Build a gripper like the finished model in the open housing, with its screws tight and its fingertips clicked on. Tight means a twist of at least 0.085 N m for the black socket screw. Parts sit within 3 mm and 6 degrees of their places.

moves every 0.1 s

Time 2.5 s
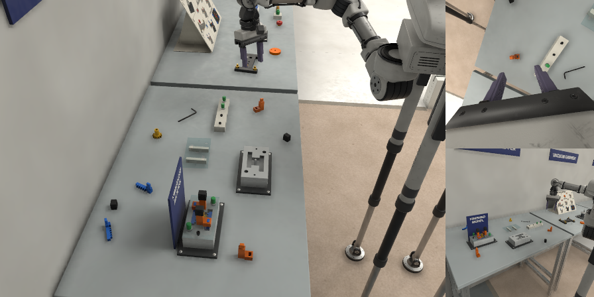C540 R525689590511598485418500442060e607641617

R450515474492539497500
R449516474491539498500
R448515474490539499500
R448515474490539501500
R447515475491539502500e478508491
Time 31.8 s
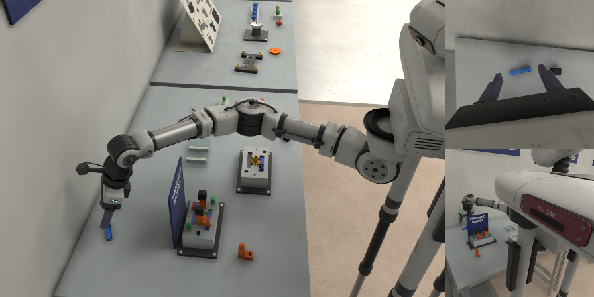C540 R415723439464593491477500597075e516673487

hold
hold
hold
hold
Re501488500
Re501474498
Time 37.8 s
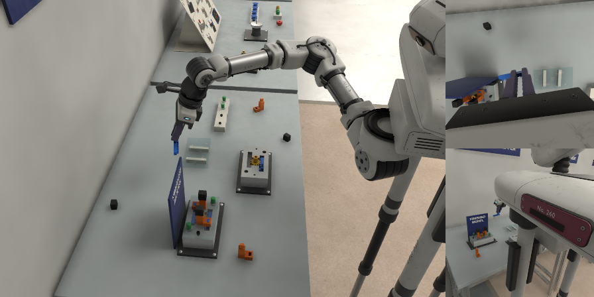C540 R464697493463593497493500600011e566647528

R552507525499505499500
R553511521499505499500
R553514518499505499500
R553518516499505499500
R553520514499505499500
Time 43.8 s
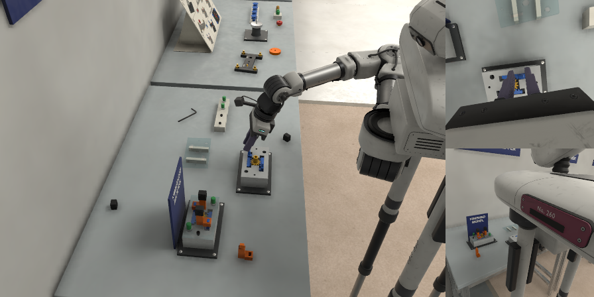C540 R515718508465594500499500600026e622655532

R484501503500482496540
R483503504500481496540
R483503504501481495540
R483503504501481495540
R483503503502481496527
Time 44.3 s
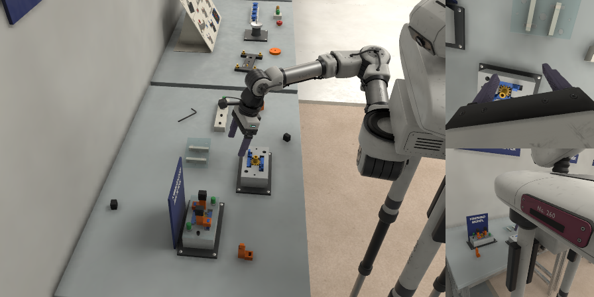C540 R508719510473596491470501595090e610658536

R483503504502481496500
R484503504502481496500
R483503505503482496500
R483503505503482497500
R483502505503481497500
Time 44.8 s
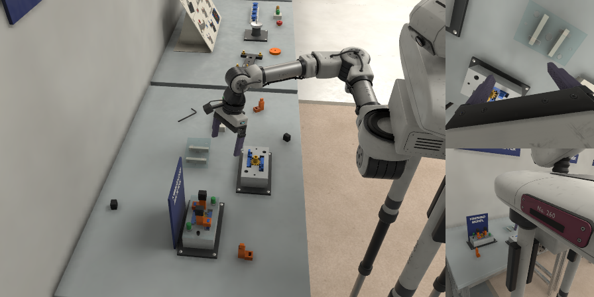C540 R498721512485598487438500578110e596660537

R484502505503481497500
R483502505504481497500
R483503505504482497500
R483503505504482498500
R483502506504481498500
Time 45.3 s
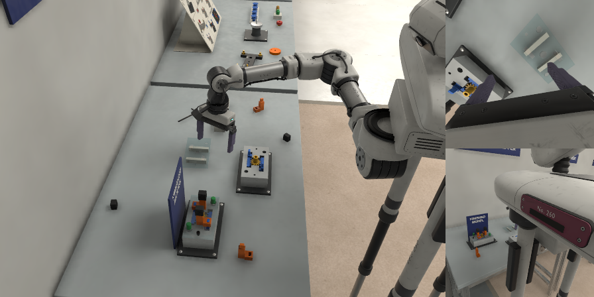C540 R490722515494599489416500554110e583661536

R483502506504481498500
R483502506504481498500
R483503506504481499500
R482503506505482499500
R483504505505483499500
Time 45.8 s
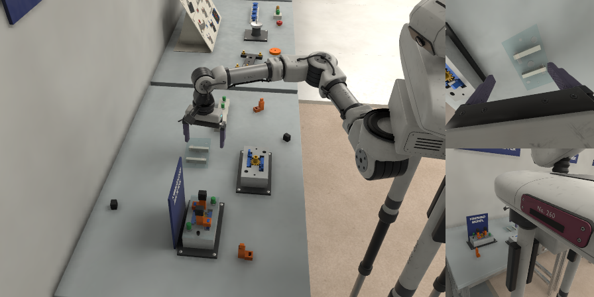C540 R481723518499600495403500523110e571662533

R485506505504484499500
R489509504503488500500
R493511503502493500500
R497511501501497500500
R499508500
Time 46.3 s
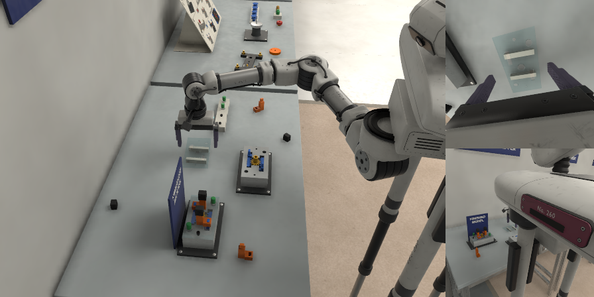C540 R476728520501600500400501505110e565664532

R500504500
R500501500500500501500
hold
hold
R500500500
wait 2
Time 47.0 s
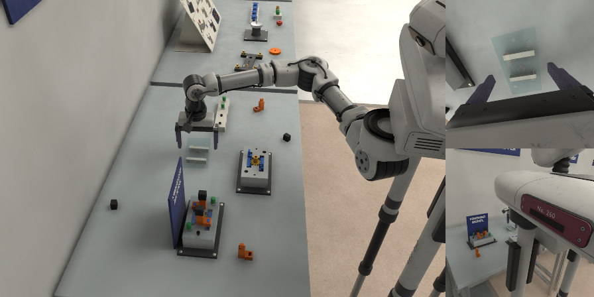C540 R476729520500600500400500505110e565665532

R499503500500500500494
R499506501
R499510502
R499512502
R499512501
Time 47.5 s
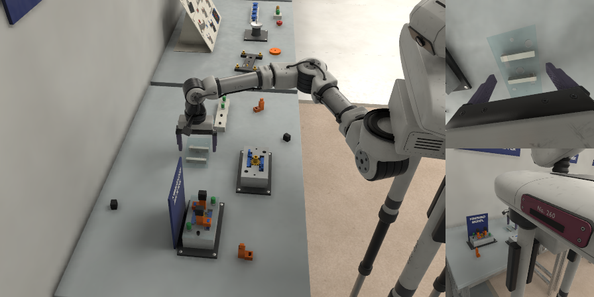C540 R476733520500600500400500505104e565667532

R499511500
R500508500
R500505500
R500502500
hold
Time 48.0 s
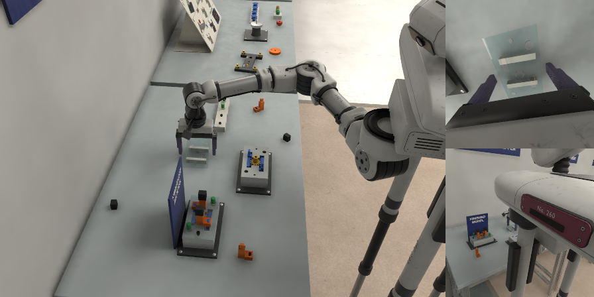C540 R475736520500600500400500505104e565668532

R500500500500500500460
R500500500500500500460
R500500500500500500460
R500500500500500500460
R500500500500500500460
R500500500500500500490
R500500500500500500490
R500500500500500500490
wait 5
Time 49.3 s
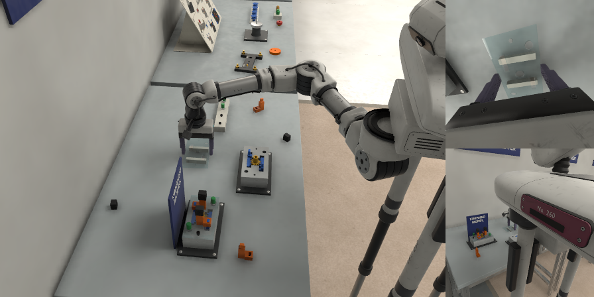C540 R475736520500600500400500505083e565668532

R500496500
R500490500
R503482499
R507475497500501500500
R517472493
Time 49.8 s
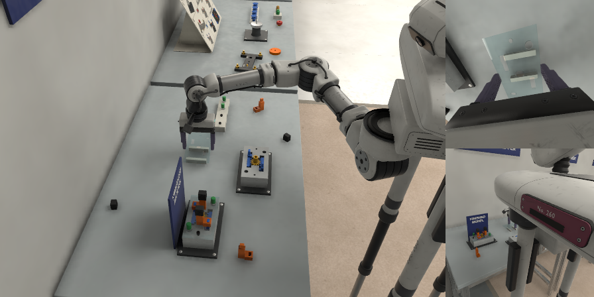C540 R477730520500600500400500506083e566665532

R527473488
R539476484500501499500
R546479481
R550483479499502500500
R551485478499502500500
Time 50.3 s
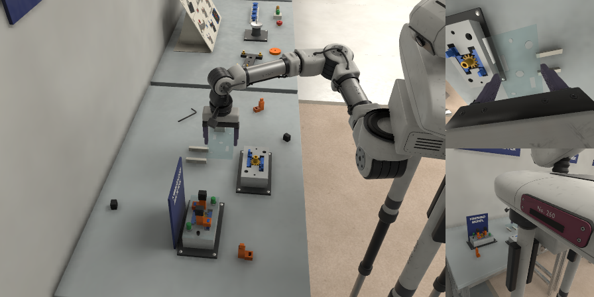C540 R496718512499600501400499507083e583657535

R552487478
R552489478499501499500
R546496481
R538502484499501499500
R526510489
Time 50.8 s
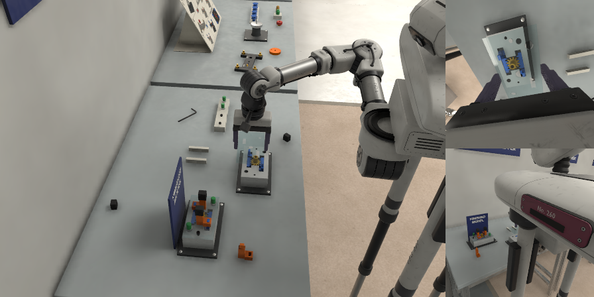C540 R521715501500600500400500510083e603653535

R515514493500501500500
R506514497
R502510499
hold
R500502500
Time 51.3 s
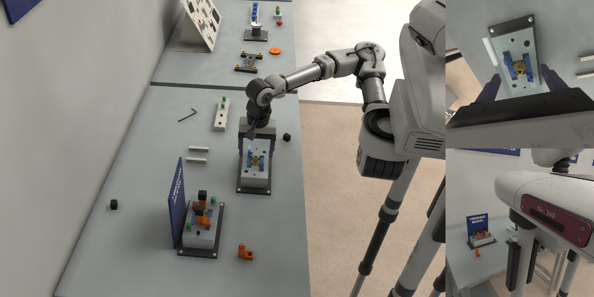C540 R524720500500600500401500510083e606655535

hold
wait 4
R500503501
R501506501501500499500
R501507501
R500505500
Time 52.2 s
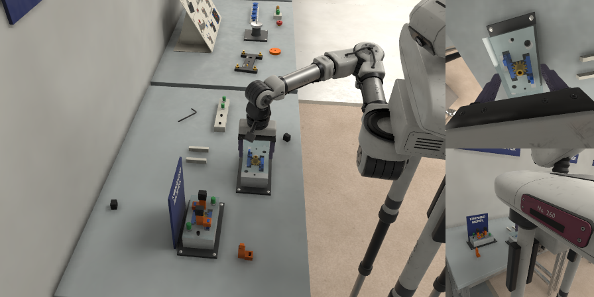C540 R524722500500600501401500510083e606655536

R500504500
R500504500
hold
R500501500
hold
hold
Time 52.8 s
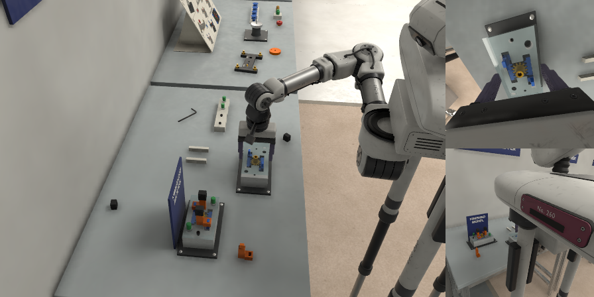C540 R524724500500600501401500510083e606656536

R500503500
R500506500
R501506500
R501504500
R500502500
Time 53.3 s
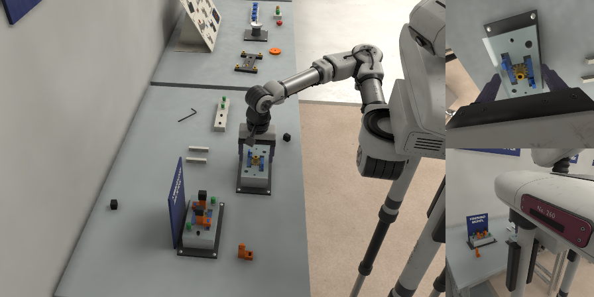C540 R524726500500600501401500510083e606657536

R499501500
hold
R498502500
R499502500
R500502500
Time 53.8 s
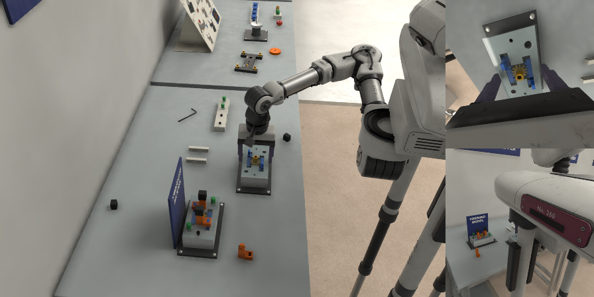C540 R524727500500600501401500510083e605657536

R501500500
R501500500
R501501500
R500502500
hold
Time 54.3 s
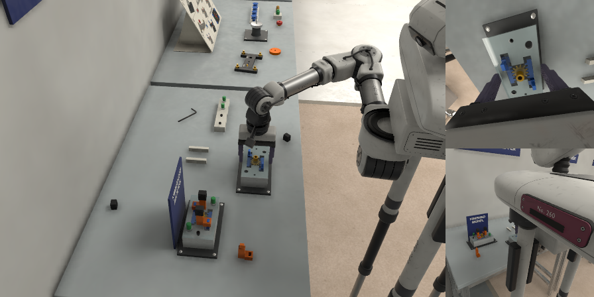C540 R524727500500600501401500510083e605658536

hold
hold
R500500500
R500501500
R500502500
R500502500
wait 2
R500502500500500499514
R500502500500500499511
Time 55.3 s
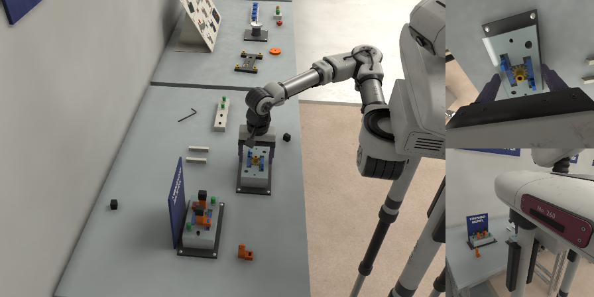C540 R524727500500600501401500510083e606658536

hold
hold
hold
hold
hold
hold
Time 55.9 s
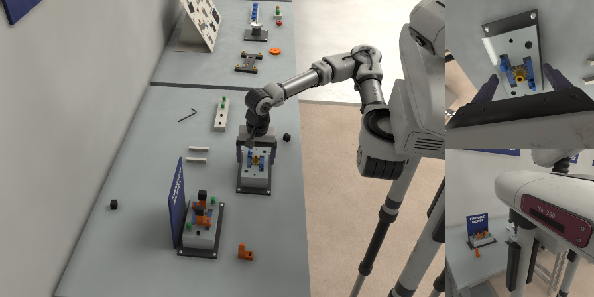C540 R524728500500600501401500510094e605658536

R500497500
R500492501
R498486504500499500500
R495483510500497500475
R490484520500495500500
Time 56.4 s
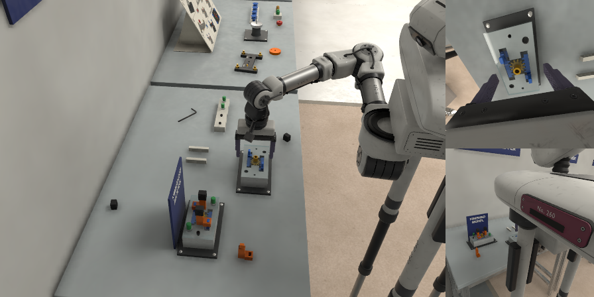C540 R523722503501600501400500507094e606656536

R486487531500493500500
R481491541500491500500
R478495547500489500500
R477499549500488500500
R476501549500488500500
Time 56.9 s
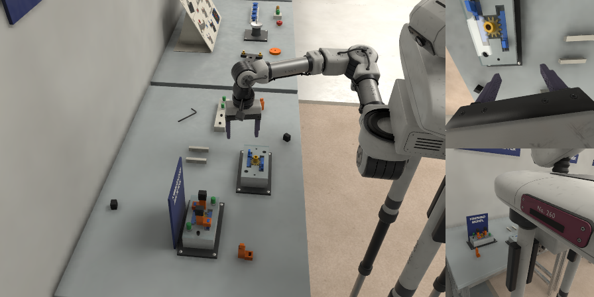C540 R512719524501600500401501490075e602658536

R477502550500488501500
R476503550500488501500
R477504550501488500500
R477505549501488500500
R479508546501489500500
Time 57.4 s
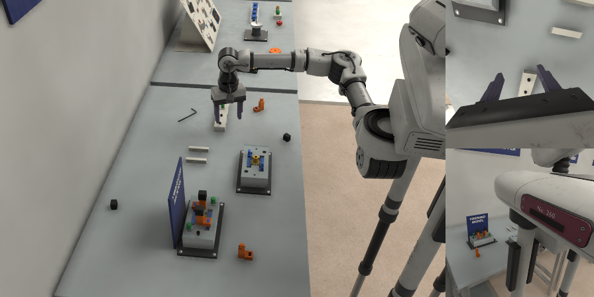C540 R501721550500600499405500469069e591663537

R481511540501491500500
R486513529501493500500
R490513519501496501500
R495512509501498501500
R498509503
